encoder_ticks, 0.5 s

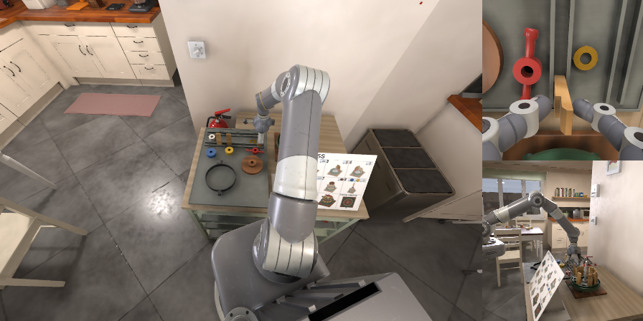R joints 31 55 16 83 -33 47 4, 671 -229 92, 6 -2 -100, 91 -40 7, 22, tips 0 -25 175, 30 125 157, 0 20 177, -30 125 157. Torso joints 829. Base. Camera 9 132 908, 55 -20 -81, -34 -94 0
2403,2678,2231,2992,1676,2586,2097,22,0,-25,175,30,125,157,0,20,177,-30,125,157,829,0,0,2048

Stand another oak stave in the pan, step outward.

2400,2695,2226,2990,1676,2567,2101,22,0,-22,176,30,126,156,0,20,178,-30,125,157,829,0,0,2048
